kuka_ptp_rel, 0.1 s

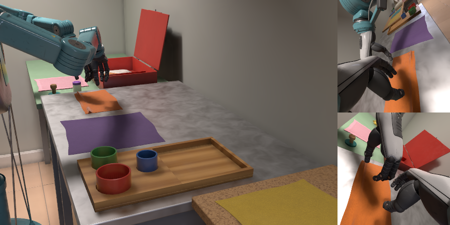R joints 65 23 -72 96 51 -62 19, 500 -1 98, 0 0 -100, 65 76 0, 46, tips 15 16 125, 21 78 126, 4 78 126. L joints 71 42 -82 111 64 -52 9, 445 75 100, 0 0 -100, -48 88 0, 46, tips 15 -16 124, 21 -78 125, 4 -77 125. Torso joints 334. Base. Camera 35 -1470 498, 44 83 -34, 88 -47 0

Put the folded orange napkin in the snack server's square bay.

R: PTP_REL {A1 0.94, A2 -1.19, A3 -0.03, A4 -3.28, A5 4.20, A6 1.24, A7 -6.28}
L: PTP_REL {A1 1.30, A2 -1.16, A3 -1.11, A4 -1.69, A5 3.78, A6 0.59, A7 -5.08}
L: GRIP(46.5)
